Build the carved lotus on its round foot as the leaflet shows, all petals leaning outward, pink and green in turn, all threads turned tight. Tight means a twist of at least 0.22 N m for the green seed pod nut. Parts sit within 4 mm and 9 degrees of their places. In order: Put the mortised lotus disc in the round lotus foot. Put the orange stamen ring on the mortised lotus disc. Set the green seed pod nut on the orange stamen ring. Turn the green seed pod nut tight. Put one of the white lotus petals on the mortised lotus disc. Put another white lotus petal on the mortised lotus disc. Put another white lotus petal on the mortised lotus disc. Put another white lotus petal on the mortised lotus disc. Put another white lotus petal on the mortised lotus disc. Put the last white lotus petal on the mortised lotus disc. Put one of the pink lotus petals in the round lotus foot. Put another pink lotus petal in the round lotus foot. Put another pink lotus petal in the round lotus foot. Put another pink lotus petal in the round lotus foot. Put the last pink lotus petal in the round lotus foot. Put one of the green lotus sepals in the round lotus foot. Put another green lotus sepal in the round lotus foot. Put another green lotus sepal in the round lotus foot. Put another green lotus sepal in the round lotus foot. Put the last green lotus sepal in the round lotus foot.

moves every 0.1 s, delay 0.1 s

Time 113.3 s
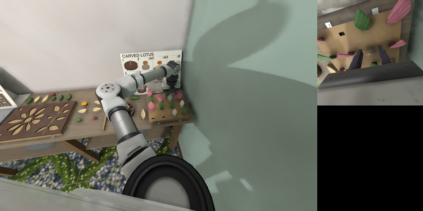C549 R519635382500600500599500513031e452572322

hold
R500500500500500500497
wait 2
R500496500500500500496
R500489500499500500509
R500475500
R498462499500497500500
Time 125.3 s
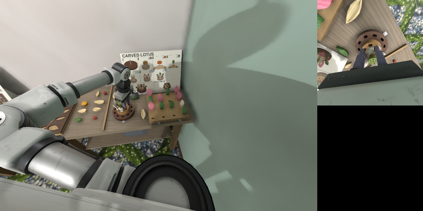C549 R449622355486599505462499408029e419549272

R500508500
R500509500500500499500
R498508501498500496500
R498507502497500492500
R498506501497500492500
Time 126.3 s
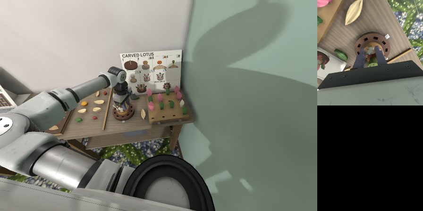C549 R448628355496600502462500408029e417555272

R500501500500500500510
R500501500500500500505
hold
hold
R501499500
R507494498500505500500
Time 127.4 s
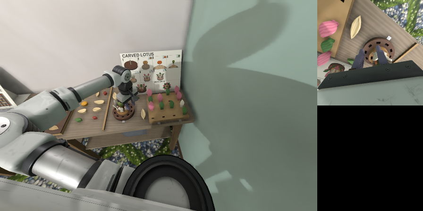C549 R460625352497600504426500433034e417554273

R542500494499556499500
R542501496499556499500
R542500498500556500500
R542500499500556500510
R541500501499556500500e511512529
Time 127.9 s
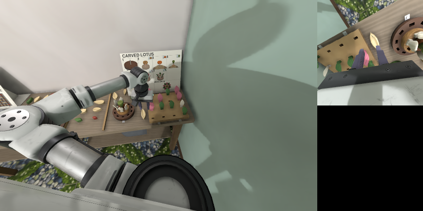C549 R480625350500600503401500517034e420557281

R541500503499556500500
R541500506500555500500
R540500508500555500500
R540500510500556500500
R540500512500556500500
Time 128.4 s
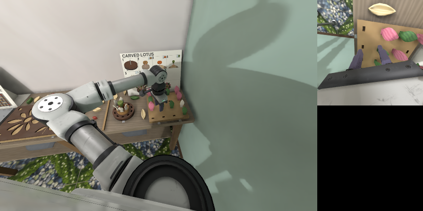C549 R501625351502600501462500592044e428562297

R540500514501556501500
R540500515501556501500
R540500517501556500500
R539500520500556500500
R539500522501555500500
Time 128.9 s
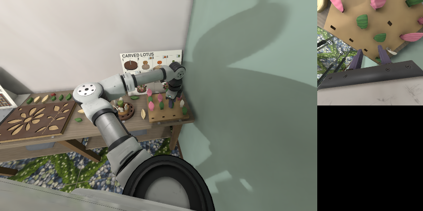C549 R522625358501600499558500582044e443565314

R536501522501551500500
R527508517501539500500
R518514511501526500500
R508517506501513500500
R503514502
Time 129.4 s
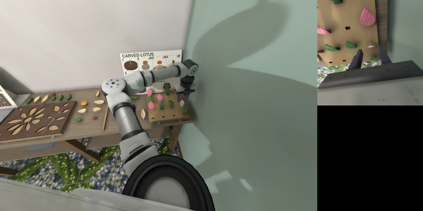C549 R538628367500600499599500517044e459569325

R500508500
hold
hold
R500507501
R499513501500500500483
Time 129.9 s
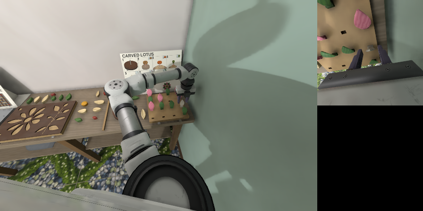C549 R539632368500600500599500513044e459571325

R499511501
hold
hold
hold
hold
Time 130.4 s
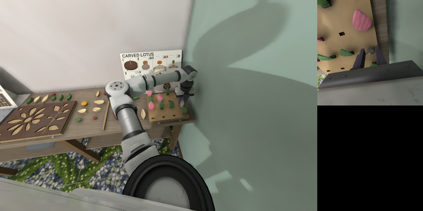C549 R539635368500600500599500513029e459573326

R500500500500500500497
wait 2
R500495500499500500496
R500488500500499500509
R500475500
R499465499500497500500
R493466500499488500500
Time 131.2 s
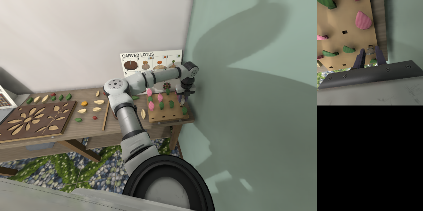C549 R539628368500600500599500514029e459570325

R486475500499476500500
R477487500498461500500
R471495499498451499500
R468499499499445499500e474499483
R468500499499444499500
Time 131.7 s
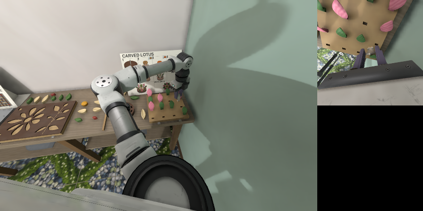C549 R528619368501600498572500569029e453563321

R468500500499444499500
R467500500499444498500
R467500500500443498500
R467500500500443499500
R468500501500444499500
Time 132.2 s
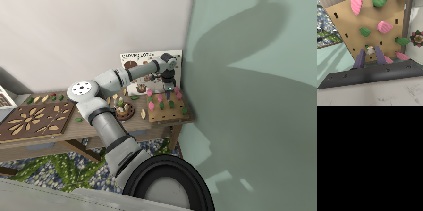C549 R511619368505600501479500598029e440562311

R467500501501444499500
R466500501501443499500
R466500500501443499500
R467500500502444500500
R466500500502444500500
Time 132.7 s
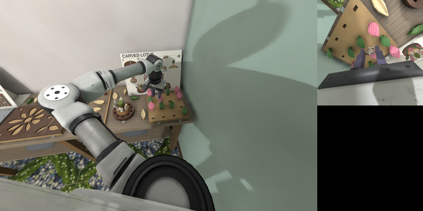C549 R494619369503600507406500533029e431556300

R465500500501444500500e493490485
R465500500501443500500e495490487
R466500500501443501500e497489489
R466500499501443502500
R466500498501444502500
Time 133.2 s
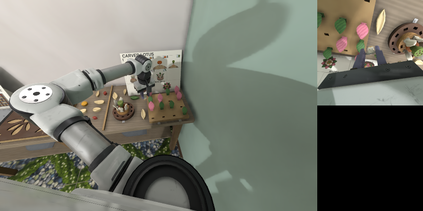C549 R476619369493599508422500437029e428550292

R466500498501444502500e497499495
R466499498500443502500e495508497
R467500498500444501500
R468500498500445501500
R470500498500448502500
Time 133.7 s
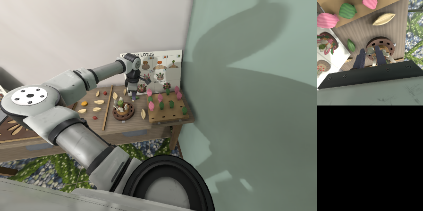C549 R457619368487599497522499402029e426549289

R476500498499460501500
R483502498499473501500
R489506496500486501500
R492510495
R495508496
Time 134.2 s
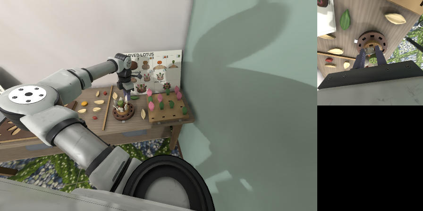C549 R449621367488599491561500421029e426548288

hold
hold
hold
R501503500
R501507500499500500500
R500509499
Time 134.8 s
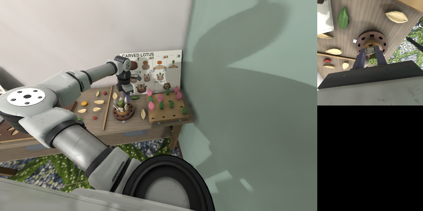C549 R448623366488599490561499421029e425549288

R499508499500500499500
R498507499503500496500
R498507499506500493500
R498507498505500494500
R499505499503500496500
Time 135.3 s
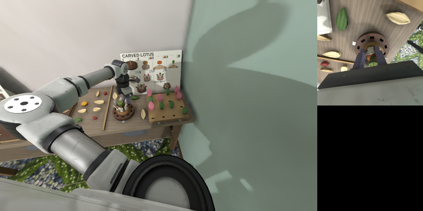C549 R447627365495600495561499421029e422553283

R500503500
hold
hold
R500501500500500500510
R500501500500500500505
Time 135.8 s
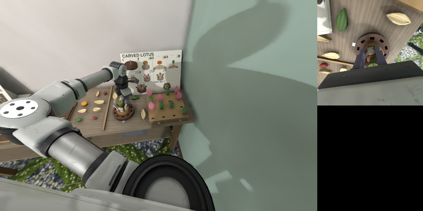C549 R447628365497600496561499421029e421553283

hold
hold
hold
hold
R501496501
R503491502500501500500
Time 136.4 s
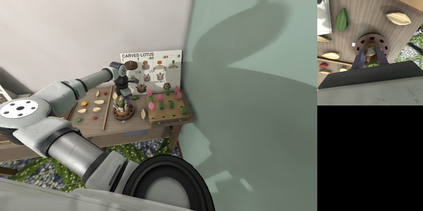C549 R447628365497600496561499421034e422553283

R505487503500508500500
R508486502500519500500
R511489502500533500500
R513494501500546500500e499505501
R514499499500553500500e497510500
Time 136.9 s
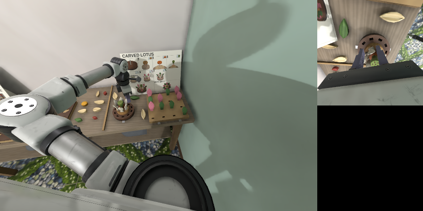C549 R451622366496600498530499405034e422552284

R514500499500556500500
R514500499500556500500
R515500499500556500500
R515501499501557500500
R514500499501557500500
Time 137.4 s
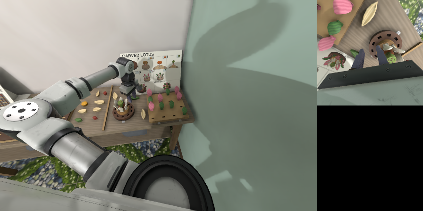C549 R458622366496600502436499423034e421557283

R514500499500556500500
R515500499500556500500
R516500499500557500518
R515500499500557500500
R514500498500556500500
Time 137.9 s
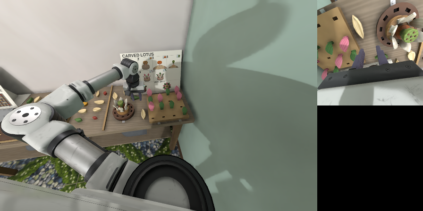C549 R465622365499600505400499504034e421560284

R515500498500556500500
R515500498500556499500
R515501498500557499500
R514500498500557500500
R515500498500556500500
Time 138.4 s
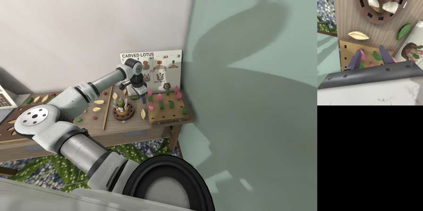C549 R474622364505600502460500592052e421565288

R514500498500556500500
R514500498500556500500
R514500498500557500500
R514500498500557500500
R513501498500556500500
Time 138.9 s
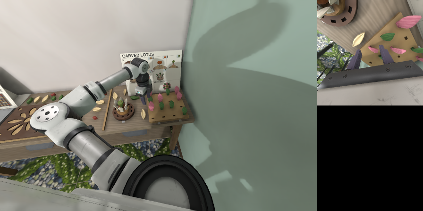C549 R480622363505600498548500588052e424568292

R513501498500554500500
R511508498500546500500
R508518499500533500500
R504523499500520500500
R502520500
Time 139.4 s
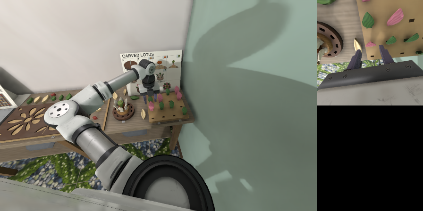C549 R487627362501600495599500517052e427573297

R500512500500502500500
R500506500
Re499505499
R500500500
hold
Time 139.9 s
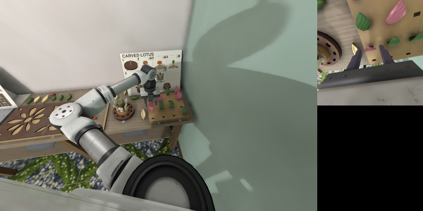C549 R487632362501600495599500513052e427576297

hold
R500506499500499501500
R500511498500499501483
R500509498
hold
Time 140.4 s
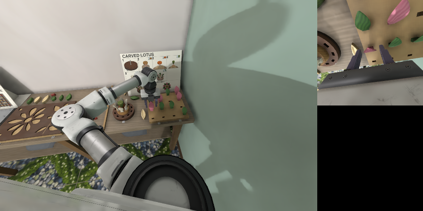C549 R487635361500600495599501514052e427576297

hold
R500500500500500500497
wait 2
R500495500500500500496
R500488500500500500509
R500480500
R497478501
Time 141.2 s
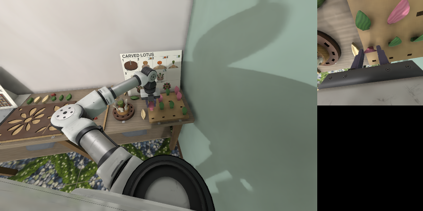C549 R487633361500600495599501514037e426576297

R485485505499500500500
R472494510
R456499516499500500500
R444500519499500500500
R438500521499500500500
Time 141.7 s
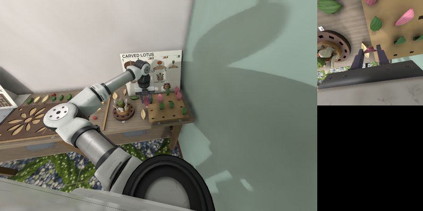C549 R476626365501600493599500514037e425572295

R437500521499500500500
R438499521499500500500
R442499520499501500500
R455500516
R470500510
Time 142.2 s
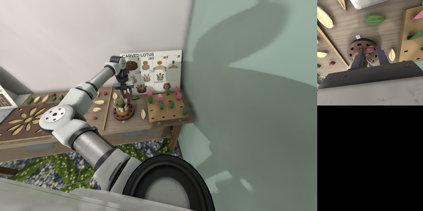C549 R442626377502599490599499513037e425572294

R486500503500500501500
R496499498
R500500497
hold
hold
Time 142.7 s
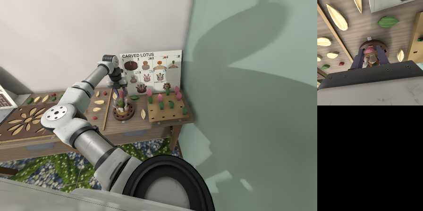C549 R437626378502599490599500513037e425572294

hold
R500505497499501500500
R500509494498501499500
R500511495
R501510498500500500500
R501510499502500501500
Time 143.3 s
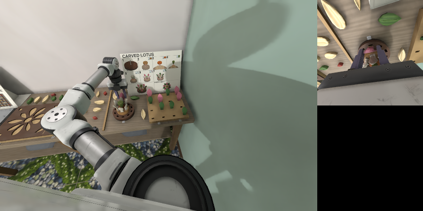C549 R437629376502599488599499512037e424573293

R500509499504500501500
R499508499504500500500
R500506499503500500500
hold
hold
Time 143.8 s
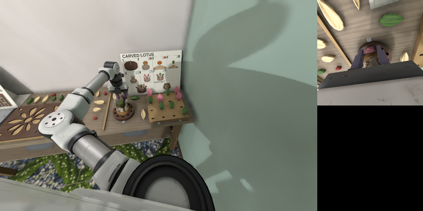C549 R437634376501600494599500512038e422576290

hold
R500500500500500500510
R500500500500500500506
hold
hold
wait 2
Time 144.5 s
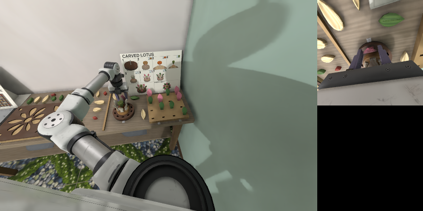C549 R437634376501600494599499512043e422576290

R500498500
R500493501
R500483502
R500471504
R506467507500500500509
R516473510
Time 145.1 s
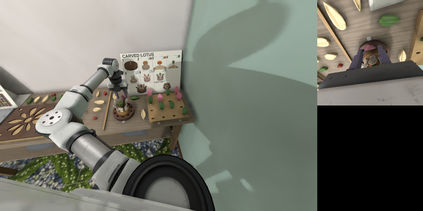C549 R437627376501600494599499512043e423572291

R531483514
R545493518
R556498521e521501528
R559501523501499500500e524504531
R558503523
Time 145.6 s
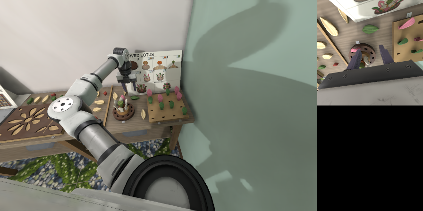C549 R455619384501600494599500512052e430568301

R557507522
R548516518
R533527512
R517529506
R507521502
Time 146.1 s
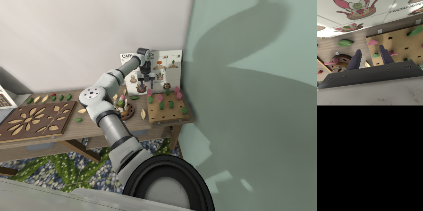C549 R481627394501600494599500513052e444573315

R502511501
R500505500
hold
hold
hold
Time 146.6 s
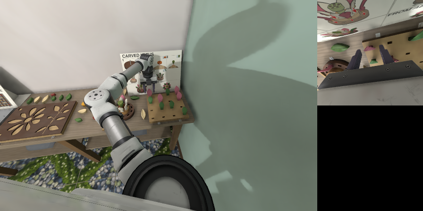C549 R482632394501600494599500513052e444575316

R500506499501499500500
R500512498501499501483
R499510498
R500504499501500500500
hold
hold
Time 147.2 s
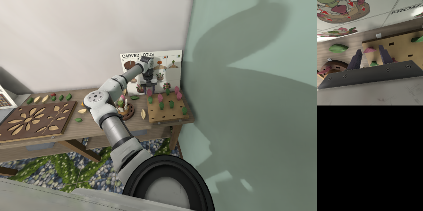C549 R482635394501600496599500514038e443576315

R500500500500500500497
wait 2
R499495500500500500496
R499487500500500500509
R499472500
R497458498500498500500
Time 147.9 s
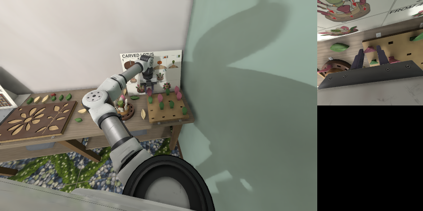C549 R482631393501600496599500514037e442575314

R485449492499491500500
R470447485499483500500
R455452477498474499500
R446459472498469499500
R441474470498466499500
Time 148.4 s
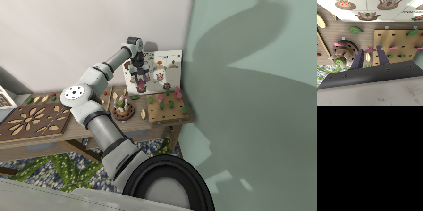C549 R468606386502600495591500541037e437563308

R440488469498465499500
R440497469498465498500
R440500470499466498500
R441505471499466499500
R444511472499468499500
